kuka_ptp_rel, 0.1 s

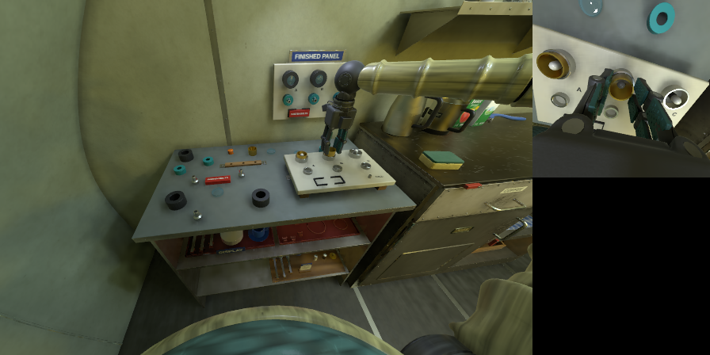R joints 140 54 47 107 -63 -84 41, 681 -336 94, -1 1 -100, 0 -100 -1, 37. Torso joints 399. Base. Head -8 40. Camera 134 -12 437, 76 -11 -64, -14 -99 0

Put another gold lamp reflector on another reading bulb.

PTP_REL {A1 -0.15, A2 0.03, A3 -0.13, A4 0.05, A5 -0.14, A6 0.23, A7 -0.02}
GRIP(34.0)
